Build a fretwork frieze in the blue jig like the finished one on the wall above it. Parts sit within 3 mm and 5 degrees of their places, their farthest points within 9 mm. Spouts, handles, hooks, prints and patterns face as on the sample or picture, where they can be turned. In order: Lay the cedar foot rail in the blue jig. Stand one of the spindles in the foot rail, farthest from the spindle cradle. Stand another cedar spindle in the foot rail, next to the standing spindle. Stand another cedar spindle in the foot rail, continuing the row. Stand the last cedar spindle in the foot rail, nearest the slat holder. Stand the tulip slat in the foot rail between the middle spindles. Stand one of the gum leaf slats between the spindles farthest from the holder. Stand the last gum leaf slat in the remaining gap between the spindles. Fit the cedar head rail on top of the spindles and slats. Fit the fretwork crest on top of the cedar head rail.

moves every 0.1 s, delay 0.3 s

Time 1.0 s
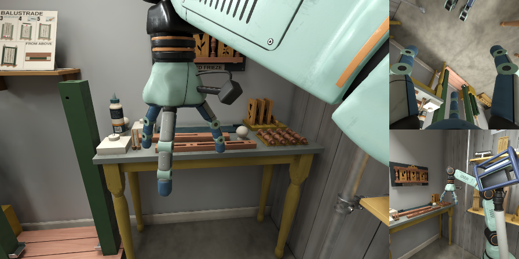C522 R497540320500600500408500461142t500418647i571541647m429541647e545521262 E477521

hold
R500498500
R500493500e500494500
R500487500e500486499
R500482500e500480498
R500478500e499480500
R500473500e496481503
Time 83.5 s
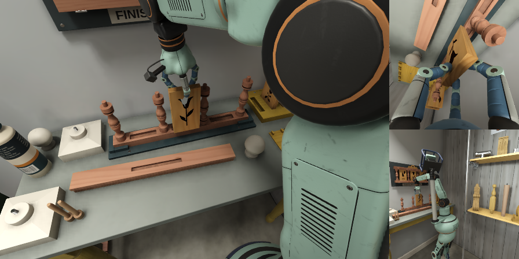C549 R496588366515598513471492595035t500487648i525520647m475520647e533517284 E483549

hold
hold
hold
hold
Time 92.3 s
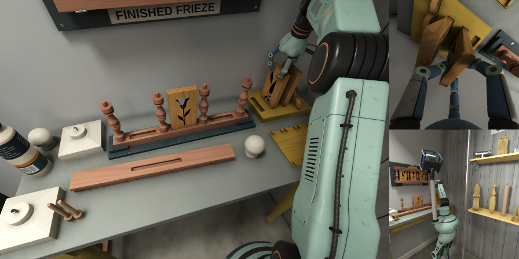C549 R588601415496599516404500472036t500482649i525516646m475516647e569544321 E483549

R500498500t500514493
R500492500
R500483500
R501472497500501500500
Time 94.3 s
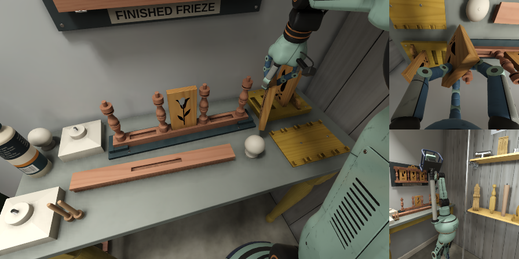C549 R563585373503598519404498527036t500488646i526520647m474520647e552512275 E483549

R448500485500515502500
R447500485500515501500
R447500484500515501500
R448499485500515502500
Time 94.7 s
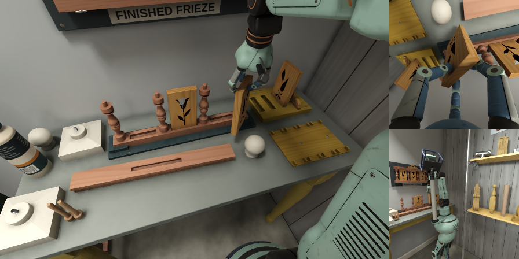C549 R540585366506598519412496548036t500488646i526520647m474520647e549511269 E483549

R447499485500515502500
R448500486500515502500
R448500485500515502500
R448499485500515502500
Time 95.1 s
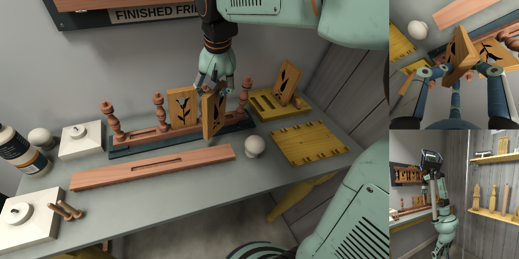C549 R520585360509598519424495565036t500488646i526520647m474520647e545511269 E483549

R448500485500515502500
R448500485500514501500
R447500486500514501500
R449501490500513502500
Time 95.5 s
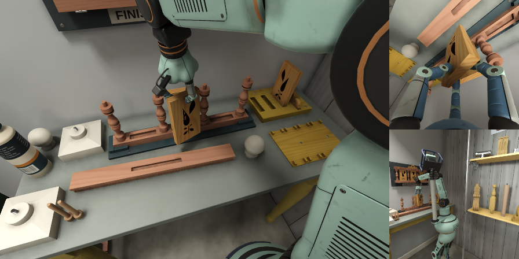C549 R494585352511598517443492582036t500488646i526520647m474520647e538513273 E483549

R451502496500513502500
R462505508500509501500
R471508520500505501500
R481508527500503501500
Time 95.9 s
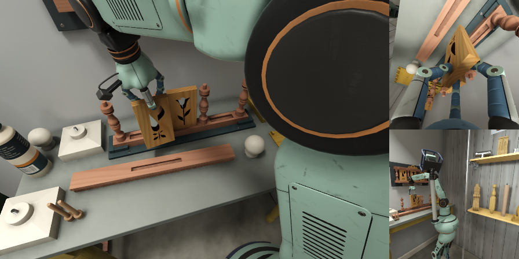C549 R471585347513598515462491592036t500488646i526520647m474520647e527517279 E483549

R489507528
R493506524
R495505518
R498503510
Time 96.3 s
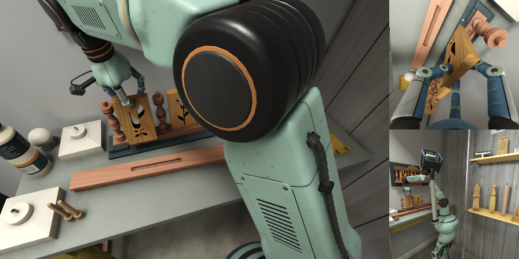C549 R459587352514598513471491595036t500488646i526520647m474520647e514526288 E483549

hold
hold
hold
hold
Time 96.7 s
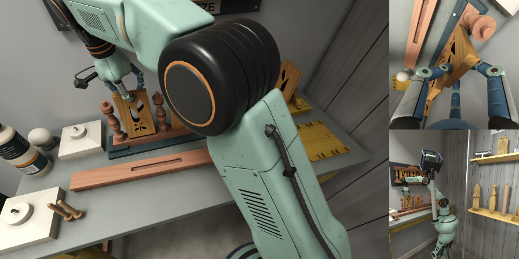C549 R456590361514598513471491595036t500488646i526520647m474520647e510532294 E483549

hold
R500501500501500500500
R500502499502500500500
R499503499503499500500
R500503499
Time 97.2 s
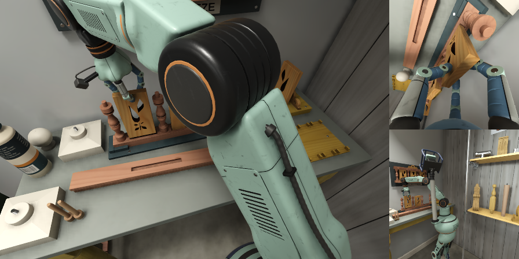C549 R456590362514598513471491595036t500488646i526520647m474520647e510531294 E483549

R500504500
R500505500
R500505500
R500504500
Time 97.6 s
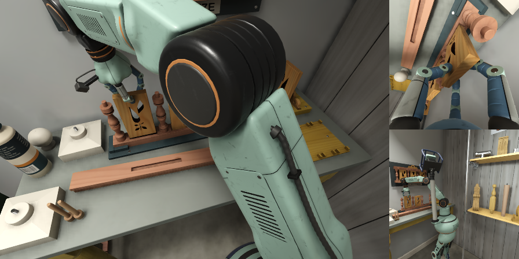C549 R455591361514598517470488595036t500488646i526520647m474520647e511530293 E483549

hold
hold
R500505500
R500508500
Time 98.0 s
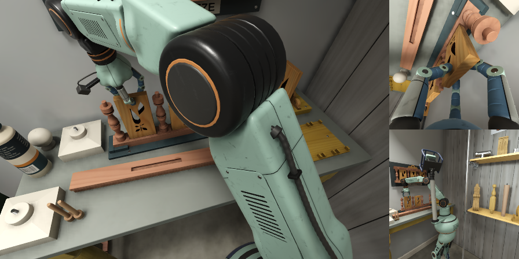C549 R455593361514598517470488595036t500488646i525521647m474520647e511530293 E483549

R500510500500500501500
R500512500
R500510500
R500508501
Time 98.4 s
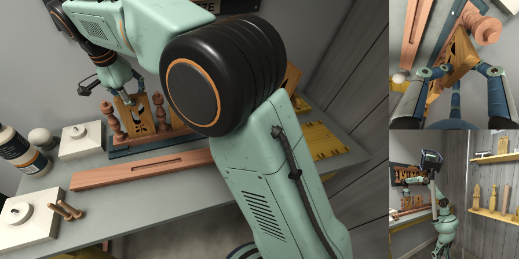C549 R455594362513598517470488595036t500488646i525521647m474521647e511530293 E483549

R500507501t500499502
hold
hold
hold
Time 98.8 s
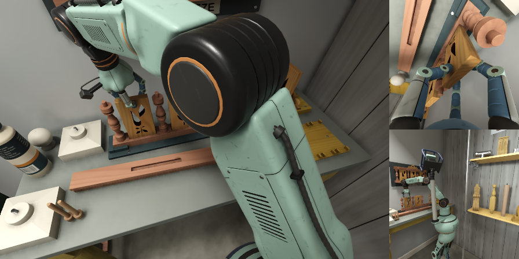C549 R455596362512598518470487595036t500488647i525521646m474521647e511530293 E483549

Ri500496500m500496500
R500506501t500501500i500499500m500499500
R499506502t500499500i501501500m499501500
R499506503t500497500i503502500m497502500
Rt500495499i505502500m495502500
R500501502t500478498i512503500m489503500
R500497501i509500501m493500500
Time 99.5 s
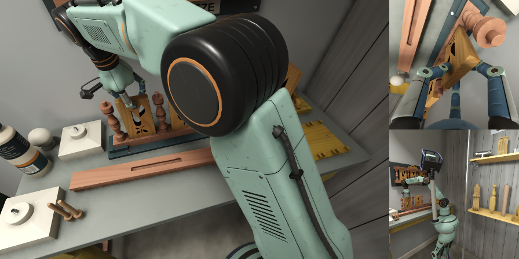C549 R455597362512598517470487595037t500486648i525521646m474521647e511530293 E483549

R500492501t500487499i503497500m498497500
R499479500t500498500i497495500m504495500
R502467501i494495500m506495500
R517467506500495499500i495496500
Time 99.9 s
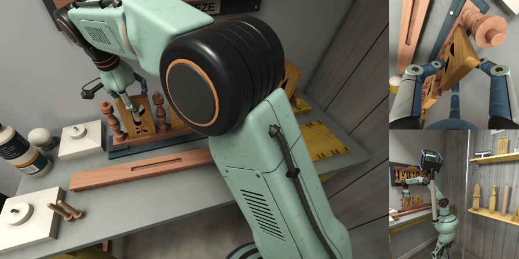C549 R455597363513598517471487595060t500468647i534523646m465523647e511531293 E483549

R533477513501491498500t500501500
R545487517501488498500
R551496519500486498500
R551499520501485498500
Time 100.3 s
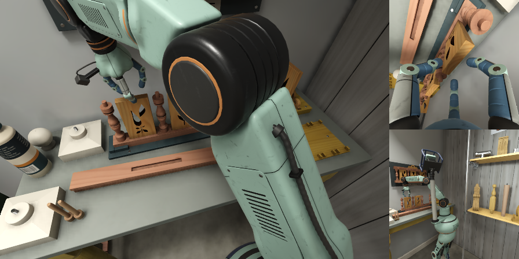C549 R458586364513598517468488594053t500466646i530518647m470518647e513529293 E483549

R551500520501485498500
R552500519501485498500
R553500520501484498500
R553499520501484498500
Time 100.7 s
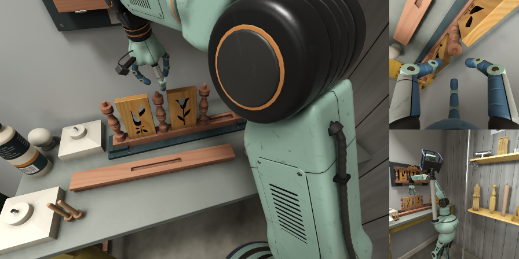C549 R479583372511597521449488585051t500467646i529517647m471517647e524523290 E483549

R552499520501484497500
R552499520501484497500
R552500520501484497500
R551500519501485498500
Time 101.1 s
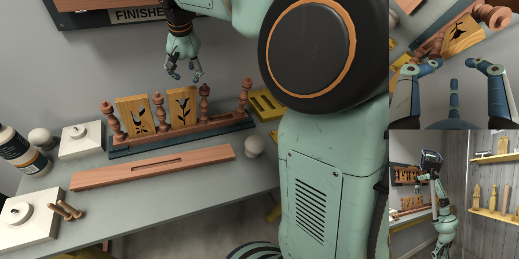C549 R502582381508597524430488571051t500467646i529517647m471517647e535519288 E483549

R552500520501484498500
R552500520501484497500
R552500520501485497500
R552500520501485498500
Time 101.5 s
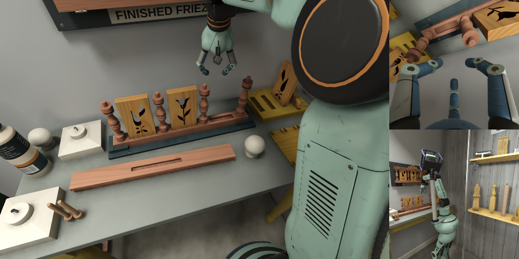C549 R524582389505596527415490552051t500467646i529517647m471517647e542518289 E483549

R552500519502484498500
R553500520502484497500
R553500520501485497500
R552502520501485498500
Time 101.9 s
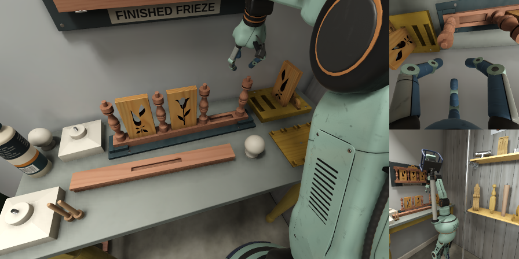C549 R547582398501596528405492530051t500467646i529517647m471517647e549520294 E483549

R551503520501485498500
R552507520501485497500
R551511520501485497500
R549515519501485498500
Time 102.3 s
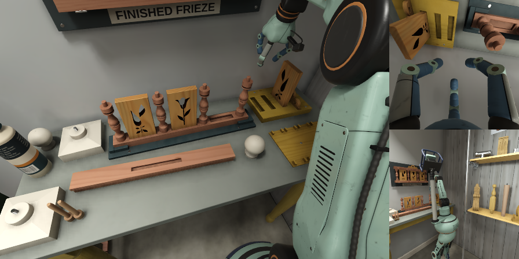C549 R570582407497595530400495507051t500467646i529517647m471517647e558525303 E483549

R545518517502486498500
R533515512502490498500
R520510507501494499500
R509505504500497499500
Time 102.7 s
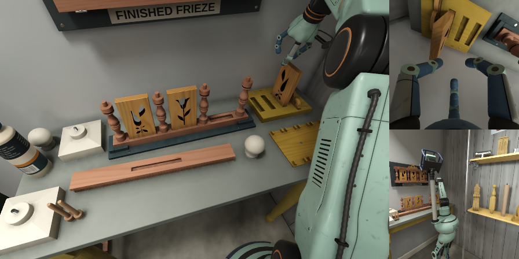C549 R589586414494595529401498487051t500467646i529517647m471517647e570537315 E483549

hold
hold
hold
hold
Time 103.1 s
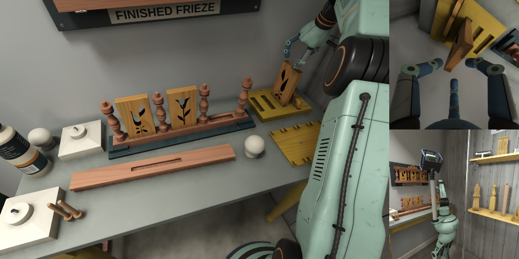C549 R602591419492595529404500473051t500467646i529517647m471517647e577546320 E483549

hold
R499505499t500501500i498499500m503498500
R498510499t500506499i493496498m508495498
R498514499t500502499i498498499m503498499
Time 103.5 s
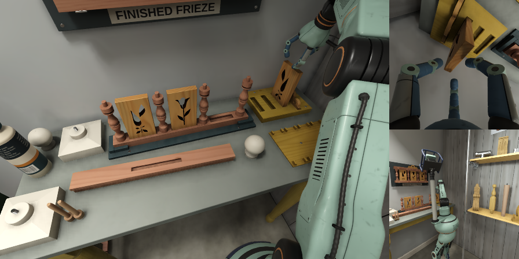C549 R602591419492595529404500473051t500467646i529517647m471517647e576546321 E483549

R498517499t500507498i492495497m508495497
R499515499t500501500i499499500m501499500
R500511500t500505499i493496498m507496498
Rt500497502i503502502m497502502
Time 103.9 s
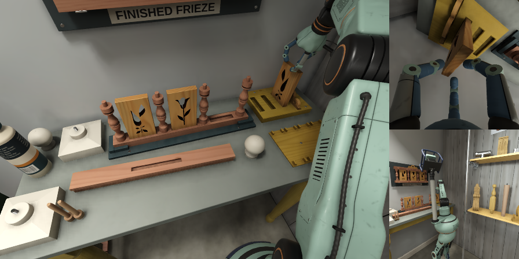C549 R601596419492595529404500473041t500470646i525514645m476514646e576544320 E483549

R500502500t500498502m496503502
Rt500497501m495503502
hold
Rt500505501
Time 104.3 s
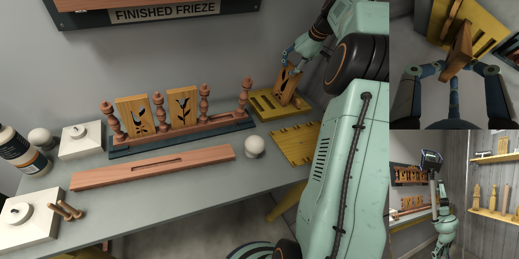C549 R601600419492595529404500473035t500472646i522512645m479512645e575544319 E483549

Rt500504502
Rt500504502
Rt500505501
Rt500507500
Rt500508499
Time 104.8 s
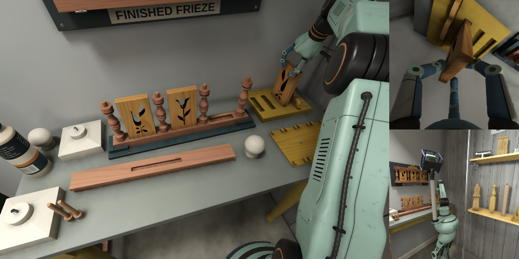C549 R601600419492595529404500473039t500474648i525514646m475514647e575543319 E483549

Rt500508498
Rt500509498
Rt500509498
Rt500510497
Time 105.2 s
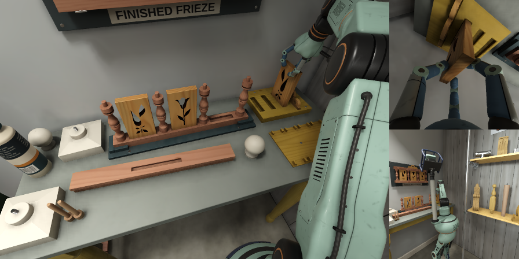C549 R601600419492595529404500473036t500480649i525515646m475515647e575543319 E483549

Rt500512496
Rt500513494
Rt500515493
R500499500
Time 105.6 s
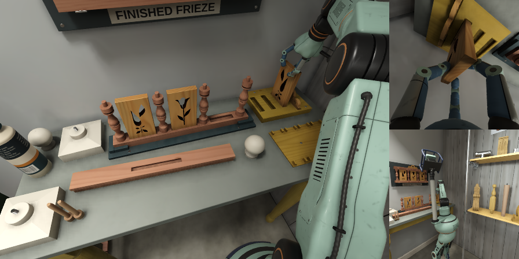C549 R601600419492595529404500473035t500484649i525517647m475517647e575543319 E483549

R500492500
R500483500
R501472497
R503465491500502500500
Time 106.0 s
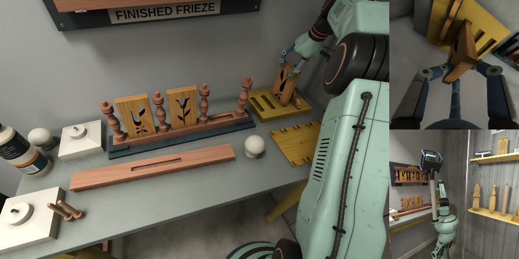C549 R601600419492595529404500473035t500487647i525519647m475520647e575543319 E483549

R507472475500506501500
R511486458500509501500
R513493448501511501500
R510496446500512500500
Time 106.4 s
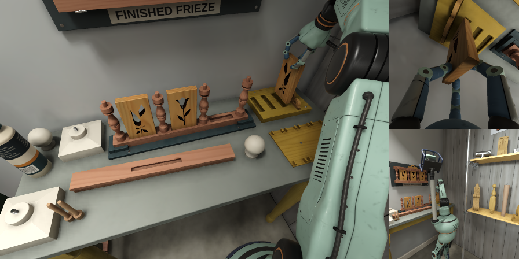C549 R601589417492595530403500474035t500488647i525520647m475520647e576542318 E483549

R499498453500515500500
R488499462500517501500
R477498471499518501500
R470498479499519501500
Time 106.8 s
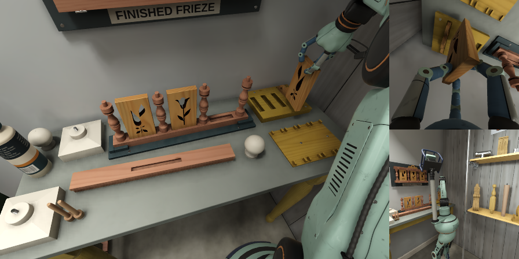C549 R606586400495595532401499487035t500488647i525520647m475520647e571525299 E483549

R465499485500519501500
R465500489500518502500
R465499490500518502500
R464499490500519501500
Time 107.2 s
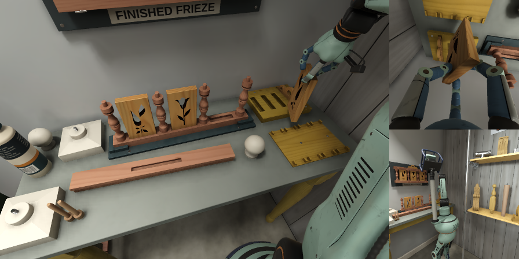C549 R598585383504594533402498517035t500488647i525520647m475521647e561516284 E483549

R464499489500519501500
R464500489500519502500
R465499490500519502500
R465500490500519502500
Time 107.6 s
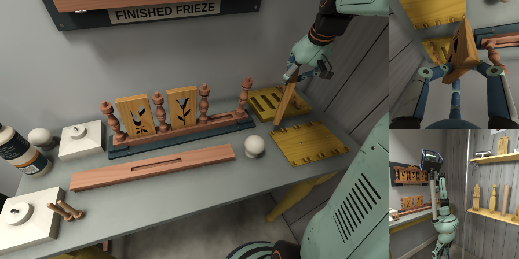C549 R583585378511594531410496544035t500488647i525520647m475521647e555513276 E483549

R465499490500519502500
R465500489500519502500
R464500489500519501500
R464500490500519501500
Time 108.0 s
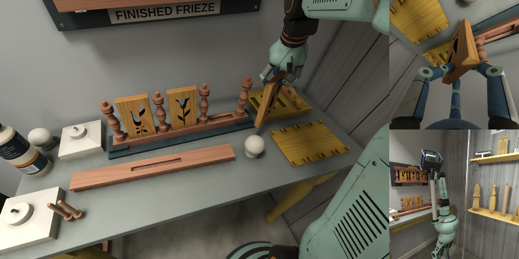C549 R568585374518594528426494567035t500488647i525520647m475521647e551511271 E483549

R463500493500519502500
R463502498500518502500
R466505510500514501500
R472507521500510501500
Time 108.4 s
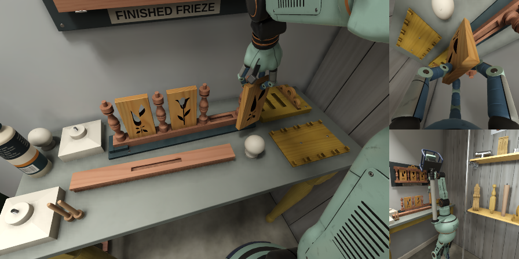C549 R552585369524594523449493585035t500488647i525520647m475521647e548511270 E483549

R481508527500506501500
R488508528
R493507523
R495505518
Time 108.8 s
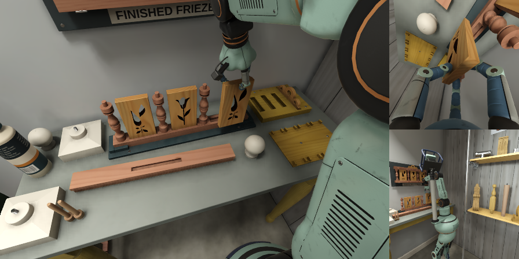C549 R539586371527595518467492594035t500488647i525520647m475521647e544514280 E483549

R498502510
hold
hold
hold
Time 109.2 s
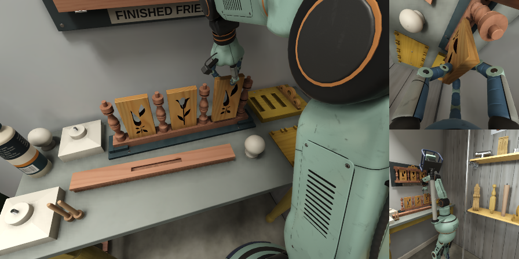C549 R534589383527595517471492595035t500488647i525520647m475521647e541519290 E483549

hold
hold
R498501499501500500500
R497502498502499500500
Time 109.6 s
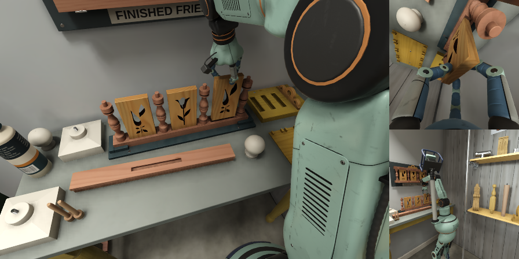C549 R534590384527595517470491595035t500488647i525520647m475521647e541519291 E483549

R497501499
R498502499
R498504499
R499505500
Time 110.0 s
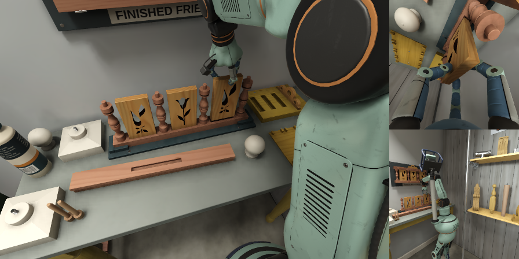C549 R533590383527595519470490595035t500488647i525520647m475521647e541518290 E483549

R500504500
R501503500
R500502500
hold
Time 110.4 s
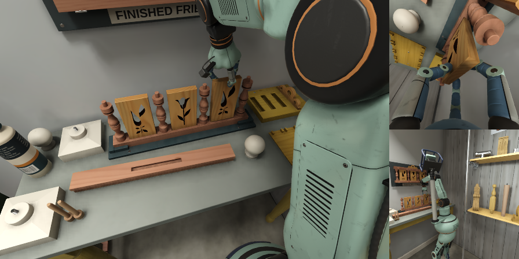C549 R532592383527595519469490595035t500488647i525520647m475521647e540518290 E483549

hold
R500505500
R500509500
R500510500
R500511500500499500500
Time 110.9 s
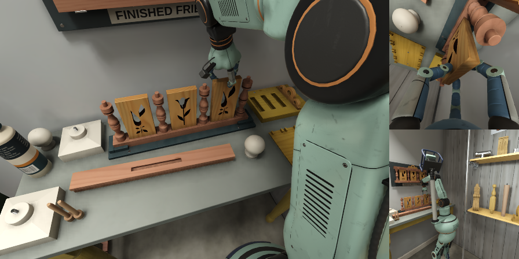C549 R532592383527594519469489595035t500488647i525521647m475521647e540519290 E483549

R500511500t500499500
R500508500t500498500
hold
Rt500501499i502494500
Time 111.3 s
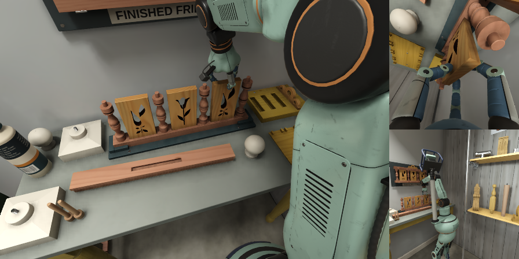C549 R532595383527594520469489594035t500489647i524522647m474521647e540519290 E483549

Rt500504499
Rt500507499
hold
R498506502
R498506503t500504498
Rt500505496
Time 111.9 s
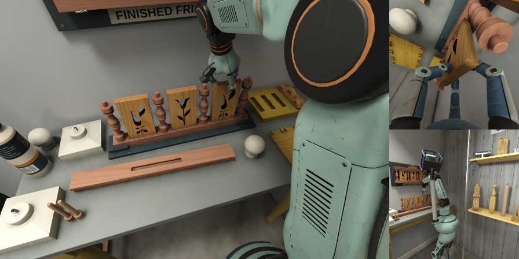C549 R532596383527594520469489594035t500485647i523519646m474518647e540519290 E483549

Rt500507495
Rt500508495
Rt500510496
Rt500507499
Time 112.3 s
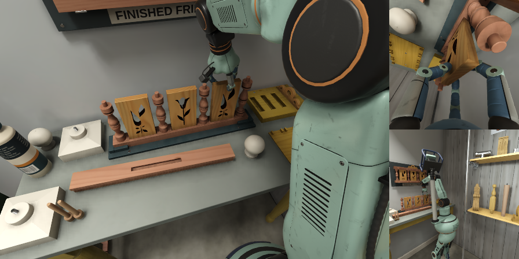C549 R532596384527594520469489594035t500486647i523520646m473519647e540519291 E483549

hold
Rt500501500i501497500m501496500
R498505501t500500499i500498500m500499500
Rt500499499i501500500m499500500
R498505502t500497499i503501500m497502500
R499503502t500496500i506503501m496503500
R499501502t500480500i513503501m491503500
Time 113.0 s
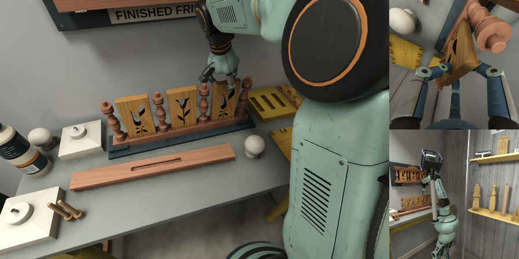C549 R532596384527594520469489594036t500486647i522520646m473520647e540519291 E483549

Rt500481500i509500501m495500500
R500498501t500487500i504497500m500496499
R500494502t500497500i497495500m505494499
R500483501i495495500
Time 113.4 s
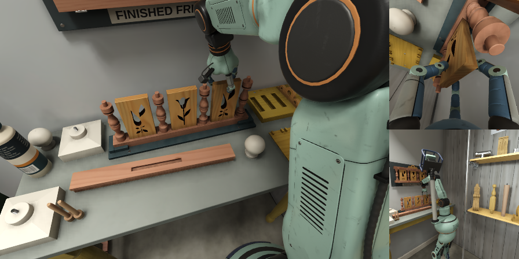C549 R532597384527594520469489594048t500479647i528523646m469522647e540520292 E483549

R500471498
R499467486499501501500i498498500
R498471472498501502500
R495485459497501503500
